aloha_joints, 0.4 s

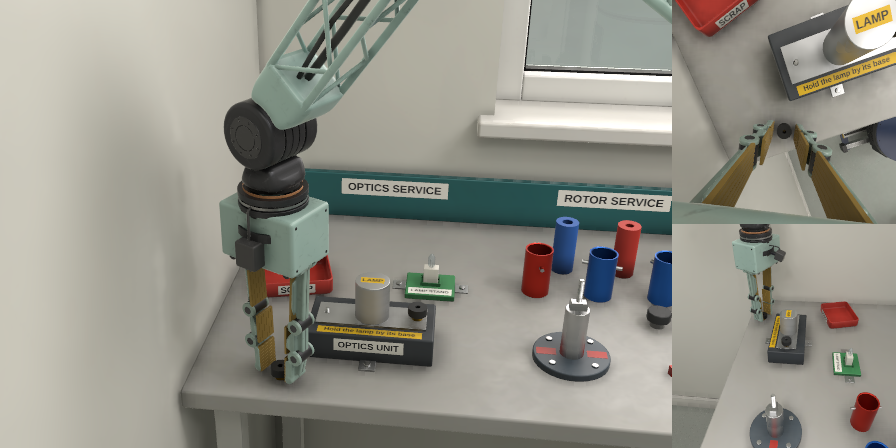R joints 32 55 86 0 39 -95, 786 -466 34, 0 0 -100, -89 46 0, 40. Torso joints 164. Base. Camera 572 499 745, 12 -88 -46, -99 -14 0
[0.553, 0.955, 1.506, 0.000, 0.679, -1.650, 0.22, 0.164, 0.000, 0.000, 0.000]

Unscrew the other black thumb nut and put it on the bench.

[0.561, 0.876, 1.503, 0.009, 0.761, -1.492, 0.22, 0.164, 0.000, 0.000, 0.000]
